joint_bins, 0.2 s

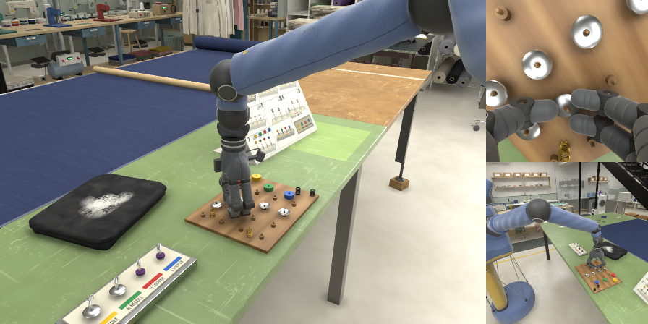R joints -43 118 15 83 -61 24 -29, 683 -797 867, 0 0 -100, -67 74 0, 12, tips 0 -21 159, 15 13 161, -15 14 161. Torso joints 617. Base. Camera 358 16 1422, 31 -85 -43, -94 -35 0

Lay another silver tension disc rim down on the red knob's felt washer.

128 128 128 128 128 128 128 0 128 128 128 128 128 128 128 128 128 128 128 128 128
